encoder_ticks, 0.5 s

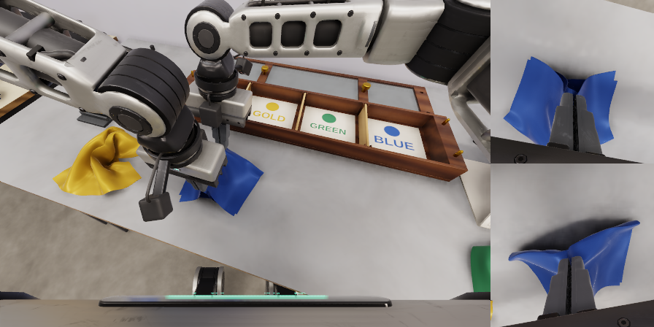R joints 94 7 -95 89 100 -84 -81, 390 51 90, -9 3 -100, -31 -95 0, 2. L joints 114 31 -113 137 91 -68 85, 288 85 89, 10 -3 -99, 31 95 0, 2. Torso joints 326. Base. Head 0 55. Camera 112 0 408, 57 0 -82, 0 -100 0
3117,2125,967,3058,3181,1087,1128,2,3343,2399,765,3602,3081,1272,3011,2,326,0,0,2048,2048,2675

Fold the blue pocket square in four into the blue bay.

3175,2127,1022,3000,3237,1010,1081,0,3407,2416,854,3537,3232,1202,2914,0,326,0,0,2048,2048,2675
